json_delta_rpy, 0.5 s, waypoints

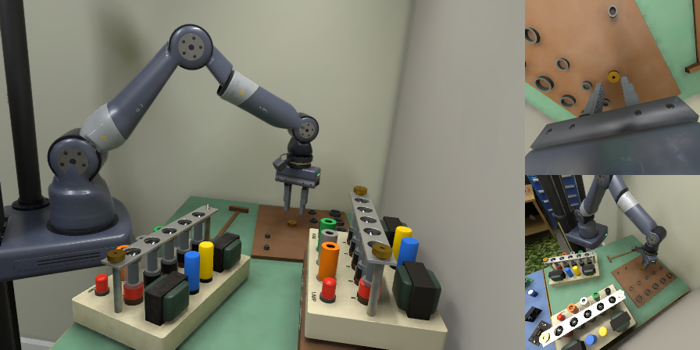R 584 -145 866, 0 0 -100, -62 78 0, 33. Base. Camera 33 -991 1255, 44 85 -29, 89 -44 7

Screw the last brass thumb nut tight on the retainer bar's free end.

{"arm": {"position": {"x": -1.6, "y": 1.9, "z": -38.9}, "grip": 0.34}, "base": {"forward": 0.2, "left": 0.2, "turn_left": 0.0}}
